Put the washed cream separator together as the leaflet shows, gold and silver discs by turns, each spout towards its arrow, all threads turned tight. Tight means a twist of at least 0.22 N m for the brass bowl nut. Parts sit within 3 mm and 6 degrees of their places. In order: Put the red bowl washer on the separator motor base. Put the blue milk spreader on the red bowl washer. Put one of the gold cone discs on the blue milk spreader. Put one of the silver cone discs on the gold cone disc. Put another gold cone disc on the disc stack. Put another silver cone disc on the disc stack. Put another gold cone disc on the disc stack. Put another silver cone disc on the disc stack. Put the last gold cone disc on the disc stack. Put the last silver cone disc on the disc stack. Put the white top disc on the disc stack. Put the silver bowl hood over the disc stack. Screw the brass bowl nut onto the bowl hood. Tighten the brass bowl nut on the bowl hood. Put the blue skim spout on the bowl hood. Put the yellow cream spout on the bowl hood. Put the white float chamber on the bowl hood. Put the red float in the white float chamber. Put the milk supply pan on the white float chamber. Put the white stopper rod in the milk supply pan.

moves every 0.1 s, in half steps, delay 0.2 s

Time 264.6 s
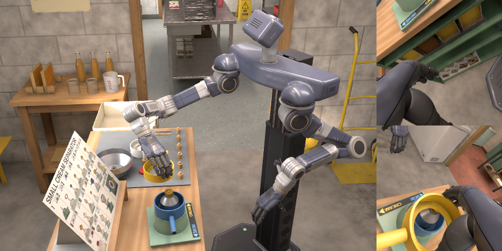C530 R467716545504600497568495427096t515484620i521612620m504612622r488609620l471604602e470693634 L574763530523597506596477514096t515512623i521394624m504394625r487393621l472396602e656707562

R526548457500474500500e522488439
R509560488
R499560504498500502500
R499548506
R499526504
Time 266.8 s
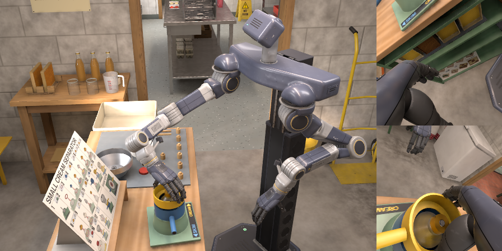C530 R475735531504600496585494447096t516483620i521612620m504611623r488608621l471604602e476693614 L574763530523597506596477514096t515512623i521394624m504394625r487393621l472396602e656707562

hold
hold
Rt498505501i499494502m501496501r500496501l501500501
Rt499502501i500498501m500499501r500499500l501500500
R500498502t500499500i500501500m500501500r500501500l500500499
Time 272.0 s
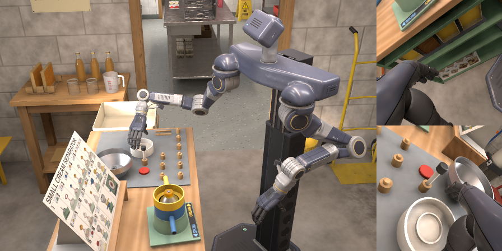C530 R434757663499600495477495403096t515469612i521624612m504625613r487625609l471620589e512719690 L574763530523597506596477514096t515512623i521394624m504394625r487393621l472396602e656707562

R502512500t500504503i500496503m500496503r500497503l501497503
R502526500t500503502i500498501m500499501r500496504
R502528500i500497502m500497502r500498502
R502520500t500501500m500499500r500498501
R502510500500500502500t500505503i500497502m500498501
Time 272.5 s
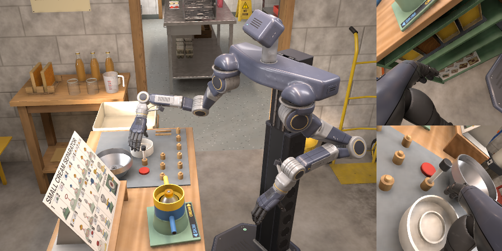C530 R434761663499600495477495403096t515472614i521621614m504623615r487622612l472617593e512720689 L574763530523597506596477514096t515512623i521394624m504394625r487393621l472396602e656707562

Rt500499500i500501500
Rt500504501i500498501m500498501
Rt500499499i500501500m500500501
Rt500502501i500496503m500497503r500497503l500495504
Rt500504503i500496503m500496503r500496503
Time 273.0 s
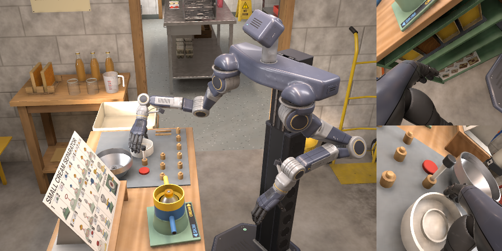C530 R434763663498600495477495403096t515476616i521619616m504620616r487621613l472616593e512721688 L574763530523597506596477514096t515512623i521394624m504394625r487393621l472396602e656707562

Rt500504503i500494504m500494504r500495503l500495504
Ri500494503m500494503r500495503l500493505
Rt500501501i500499500m500495503r500496503l500492505
Rt500502501i500501499m500495503r500496503
R502500500t500503502m500501500r500495503
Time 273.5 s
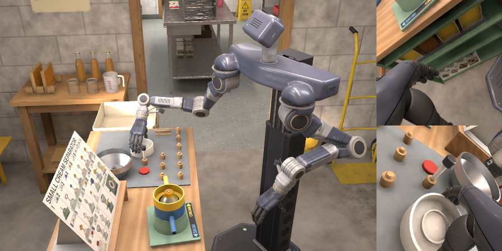C530 R434763663498600495477495403096t515479618i521614620m504613621r487614617l472605602e512721688 L574763530523597506596477514096t515512623i521394624m504394625r487393621l472396602e656707562

Rt500506503m500501499r500494503
Rt500504501i500499500m500497500r500497501l499505497
Rt500510503i500496502m500495502
Rt500514503i500494502m500493502r500498501
Rr500498501
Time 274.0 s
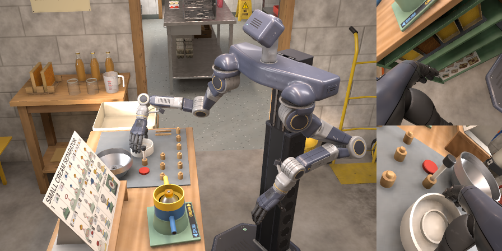C530 R434763663498600495477495403096t515483620i521614619m504613622r487609620l472605602e513721688 L574763530523597506596477514096t515512623i521394624m504394625r487393621l472396602e656707562

Rt500512503i500494502m500492502r500497501
Rt499510503m500491502r501495501l500499501
hold
Rt498511503r501497501
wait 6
R504482501
R511458498
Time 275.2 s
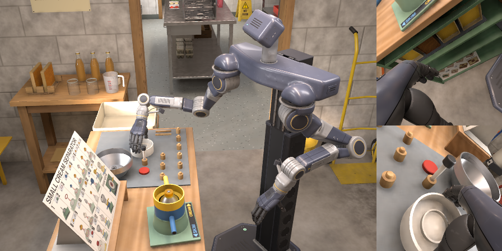C530 R434763663498600495477495403096t515484621i521613619m504613622r487608621l471605602e513721688 L574763530523597506596477514096t515512623i521394624m504394625r487393621l472396602e656707562

R534436493500498500500e521498515
R563426485500496500500e538506513
R587426477498494500500e551516501
R597434462498492500500e553522491
R585436441500490498500
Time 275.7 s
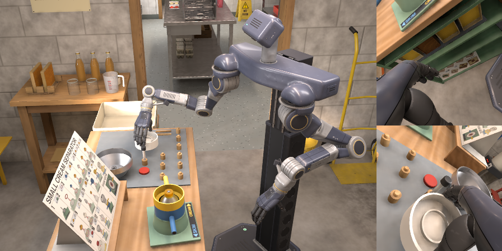C530 R443749661498600495479495402096t515484621i521613619m504613622r487608621l471605602e517721690 L574763530523597506596476514096t515512623i521394624m504394625r487393621l472396602e656707562

R569438419500490498500t497512503m501492502r501496501
R554442404498488498500
R545448393498488498500e473500492
R539452390500486500500e460492495
R533456389500486500500e447490490
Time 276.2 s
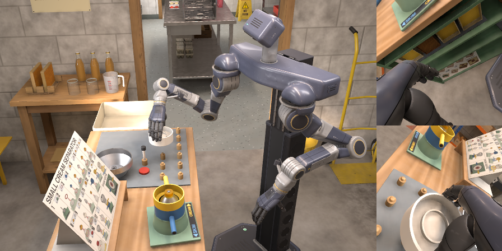C530 R463732641499600495488495401096t514484621i521613619m504613623r488608621l471605602e524726687 L574763530523597506596477514096t515512623i521394624m504394625r487393621l472396602e656707562

R528460385498488500500t499511503e434486483
R524464382498488500500e425480479
R522468382498486500500e419474469
R519470381498486500500e413470458
R515474380498488502500e413466448
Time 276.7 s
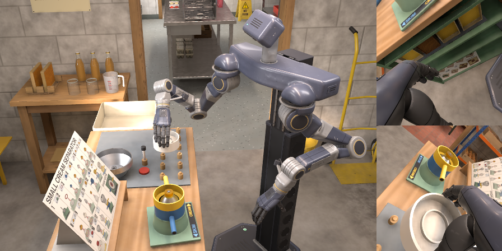C530 R471722610500600495500495400096t514484621i522613619m505613623r488608621l471605602e508722683 L574763530523597506596477514096t515512623i521394624m504394625r487393621l472396602e656707562

R513476378498488502500e416462436
R511478377498488502500
R509480377498488502500t500511503m499492502
R507484377498488500500
R505486376498488500500
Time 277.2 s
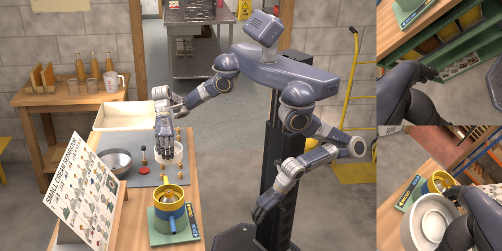C530 R474715577500600495513495401096t514484621i522613619m504613623r488608621l471605602e484711668 L574763530523597506596477514096t515512623i521394624m504394625r487393621l472396602e656707562

R503492378498488502500e464458404
R501498377497488503500e474458404
R498508383498488502500
R497518397498488502500
R496530434
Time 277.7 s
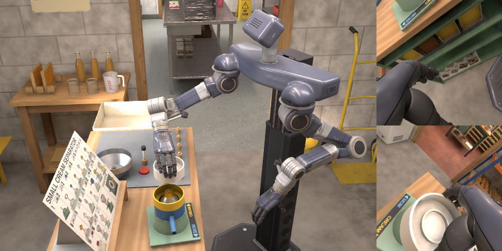C530 R476713543501600495525495403096t515484621i521613619m504613623r488608621l471605602e472700641 L574763530523597506596477514096t515512623i521394624m504394625r487393621l472396602e656707562

R498536473498498502500
R497526497
hold
hold
hold
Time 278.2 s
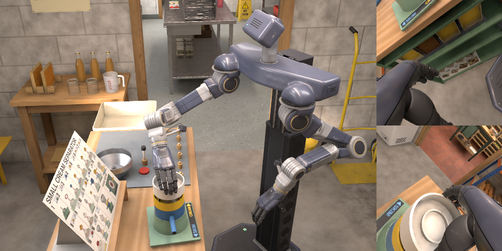C530 R476720531501600495529495404096t515484621i521613619m504613623r488608621l471605602e473699628 L574763530523597506596477514096t515512623i521394624m504394625r487393621l472396602e657707562

hold
hold
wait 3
R501500504
R501502504t498511502m501493501r500496501
R502510502
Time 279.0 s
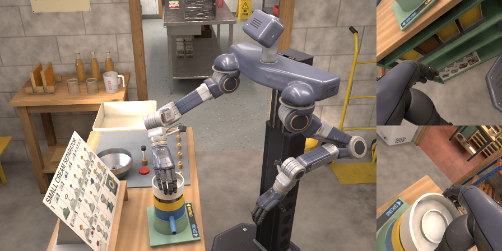C530 R475720531501600494529494404096t515484621i521613619m504613623r488608621l471605602e474699629 L574763530523597506596477514096t515512623i521394624m504394625r487393621l472396602e656707562

R502516502
R502518502t498509502i499493503m500491502
R500514502
R500508502
hold
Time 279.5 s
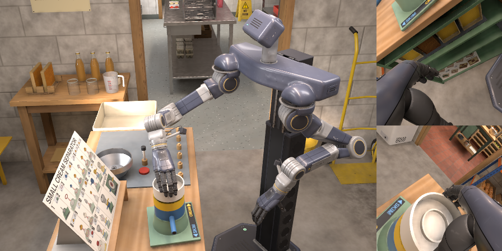C530 R476724531501600494529494404096t515485621i521614619m504614622r487609621l471605602e474701629 L574763530523597506596477514096t515512623i521394624m504394625r487393621l472396602e656707562

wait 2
Rt498504501i500496502m500496501r501498501
Rt500501500i500500501m500500501r500500501
Rt500499499i500501499m500501499r500501499l500502499
Rt500497498i500502498m500502498r500502498l500503498
Rt500496498i500503497m500504497r500503497l500504497
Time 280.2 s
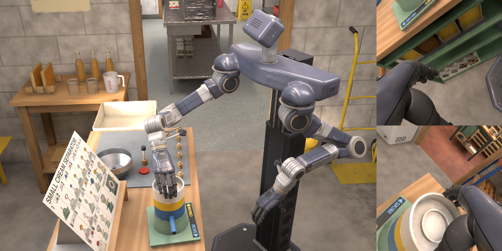C530 R475725531501600494529494404096t515484621i521615619m504614623r487609621l471605602e475702630 L574763530523597506596477514096t515512623i521394624m504394625r487393621l472396602e656707562

Rt500493496i500508493m500508493r500508495l500510492
Rt501489494i500509493m500509492r500512492l499514488
Rt499491495i500505497m500506495r500511492
Rt499494496i500501500
hold
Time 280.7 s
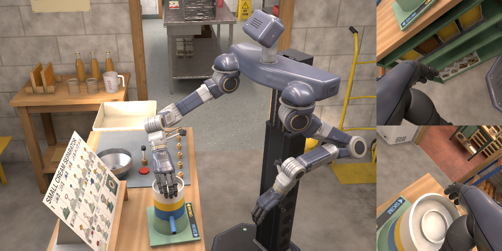C530 R475725531501600494529494404096t516475616i521623612m504622615r487618615l472615595e475702630 L574763530523597506596477514096t515512623i521394624m504394625r487393621l472396602e656707562

hold
hold
R502488502
R502468502
R502452500e485470495
R502448500
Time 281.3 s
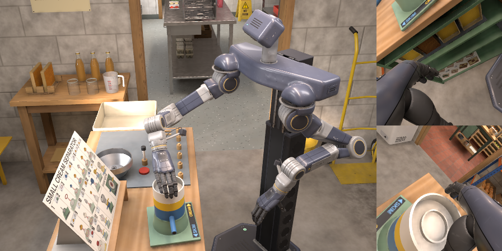C530 R475723531501600494529494404096t515469612i521624612m504625614r487624610l470621589e474700629 L574763530523597506596477514096t515512623i521394624m504394625r487393621l472396602e656707562

R502460502
hold
R502496502
hold
hold
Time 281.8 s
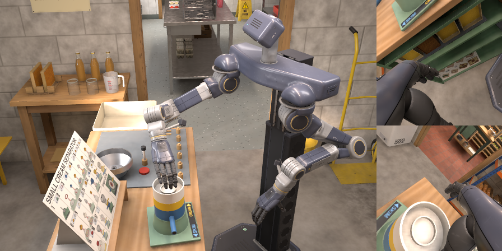C530 R475714531501600494529494404096t515469612i521624612m504625614r487624610l470621589e472696628 L574763530523597506596477514096t515512623i521394624m504394625r487393621l472396602e656707562

Ri500499501m500499500
Rt500504503i501495505m501497502r500491504l500498502
Rt500510507i502487509m501491506r500456506l501481513
Rt499515509i502487509m502486509r502425482l505441513
Rt502514507i501488507m502486509r503433458l508425484
Rt504509504r506466455l507445458
Rt500504502m500495503l506479463
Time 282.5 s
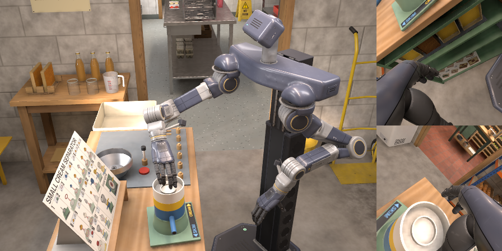C530 R475714531501600494529494404096t514479619i523613621m505616620r484574613l471593604e472696628 L574763530523597506596477514096t515512623i521394624m504394625r487393621l472396602e656707562

Rm500498501r500499491l502498482
Rl500501495
R498490508t500513502i501492502m500491500r500500498l500500496
R494478519500498500500t500514502i501488502m500488500
R484478546502494500500t500513501i500487501m500489500l501500499
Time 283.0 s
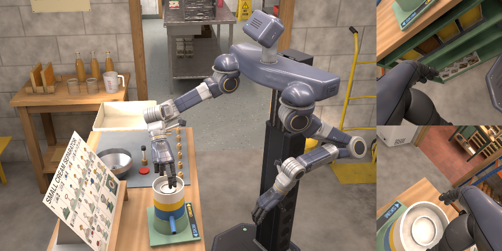C530 R475714531501600494529494404096t515487623i523606624m506606626r490540567l479539562e472696628 L574763530523597506596477514096t515512623i521394624m504394625r487393621l472396602e656707562

R470492579502490502500t500507500i500491500m500490500
R460510604502488500500t500502499i500499499m500495500
R454526615504488501500t500502500i500498500m500496500e506524581
R454536615504488501500t500501500i500501500m500499500e511522580
R456542613504486501500t500507500i500497500m500496499r500500499l500500499e518526576
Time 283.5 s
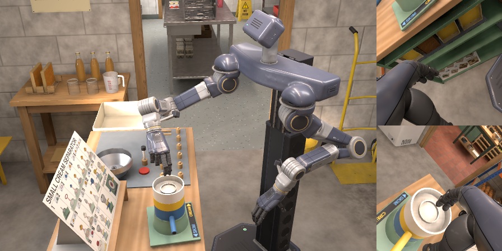C530 R469712546500600496535496406071t515504625i524590626m506590626r490540566l479539560e471698639 L574763530523597506596477514096t515512623i521394624m504394625r487393621l472396602e656707562

R459546610504486501500t500501500i500501500m500499500r500501500l500500499e523528569
R459550610504488501500t500505500i500498500m500497500r500500499e527524563
R459554608504488499500t500497500m500501501r500500501l500500501e528522558
R458558605502488498500m500501500e527518551
R458562603502488500500m500502500
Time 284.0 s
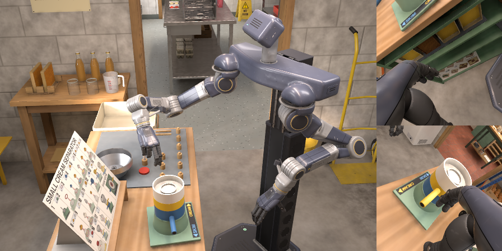C530 R457724577500600498546499411065t515508625i524590626m506587625r490540565l479539559e477705659 L574763530523597506596477514096t515512623i521394624m504394625r487393621l472396602e656707562

R461564602502488502500
R464570596502488500500
R465576593502490500500
R470582579502492500500e514506520
R476586560502492500500e510506510
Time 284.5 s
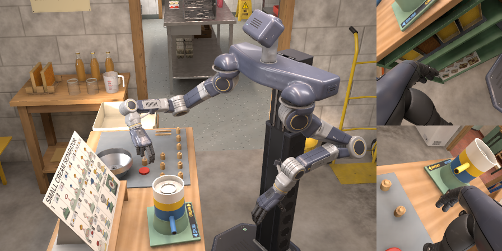C530 R445742605500600499556499417068t515506625i524588626m506588625r490540566l479539560e484710671 L574763530523597506596477514096t515512623i521394624m504394625r487393621l472396602e656707562

R485578538e506508499
R495560515
R502536502
hold
R502500500
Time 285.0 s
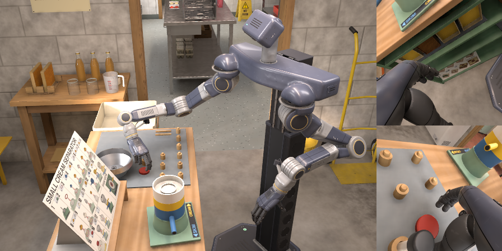C530 R440763619501600500560499420068t515506625i524588626m506588625r490540566l479539560e487712673 L574763530523597506596477514096t515512623i521394624m504394625r487393621l472396602e656707562

hold
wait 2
R502498498
R503498497
hold
hold
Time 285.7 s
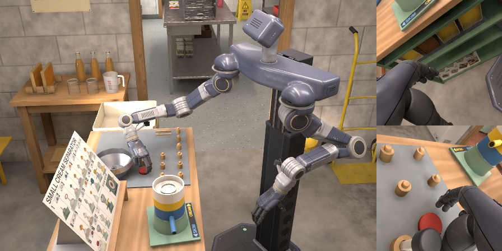C530 R440765619500600500560500420068t515506625i524588626m506588625r490540566l479539560e488713672 L574763530523597506596477514096t515512623i521394624m504394625r487393621l472396602e656707562

hold
R502508500t500504500i500497500m500496500
R502518500500498502500
R504522501i500497500
R504518501500500500500t500503500i500500499m500498500r500500499l500500499
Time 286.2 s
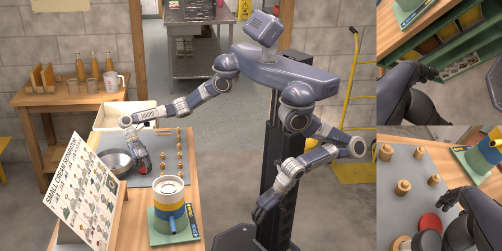C530 R440766619500600500560500420064t515507625i524586626m506586625r490540566l479539560e488713672 L574763530523597506596477514096t515512623i521394624m504394625r487393621l472396602e656707562

R502508500t500501500i500499500m500499500r500500499
Rt500504500i500499500m500497500
Rt500499500i500499500m500501500r500500501l501500500
Rm500501500r500500501
Rt500503500i500497500m500495500
Ri500495500m500495500
Rt500504500i500495500m500495500
